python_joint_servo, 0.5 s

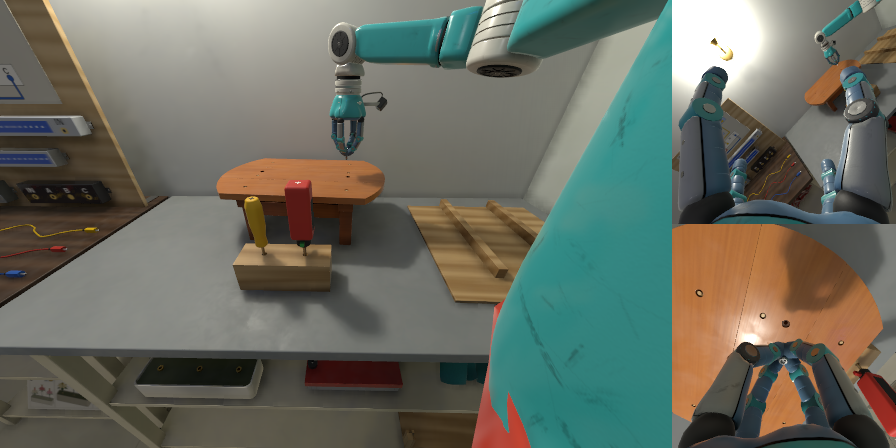R joints 51 68 -42 67 79 -93 -96, 505 -531 225, -1 1 -100, -21 98 1, 0, tips 0 -6 122, 6 0 122, 0 6 122, -7 0 122. L joints 38 55 22 94 -58 82 -119, 449 346 578, 34 -94 -7, -94 -34 5, 126, tips 0 73 123, 73 0 123, 0 -73 123, -73 0 123. Torso joints 549. Base. Head -49 31. Camera 135 -68 366, 56 -64 -52, -75 -66 0
right.servo_j([0.895, 1.180, -0.727, 1.161, 1.387, -1.627, -1.682])
right.gripper.move(0.000)
right.move_thumb(0.000, -0.006, 0.122)
right.move_index(0.006, 0.000, 0.122)
right.move_middle(0.000, 0.006, 0.122)
right.move_ring(-0.007, 0.000, 0.122)
left.servo_j([0.656, 0.964, 0.382, 1.649, -1.013, 1.437, -2.084])
left.gripper.move(0.126)
left.move_thumb(0.000, 0.073, 0.123)
left.move_index(0.073, 0.000, 0.123)
left.move_middle(0.000, -0.073, 0.123)
left.move_ring(-0.073, 0.000, 0.123)
torso.move(0.549)
base.move(0.000, 0.000, 0.000)
head.move(-0.849, 0.550)

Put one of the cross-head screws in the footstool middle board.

right.servo_j([0.850, 1.194, -0.721, 1.198, 1.389, -1.600, -1.662])
right.move_thumb(0.000, 0.003, 0.116)
right.move_index(-0.001, 0.001, 0.118)
right.move_middle(-0.001, -0.008, 0.114)
right.move_ring(0.005, 0.000, 0.115)
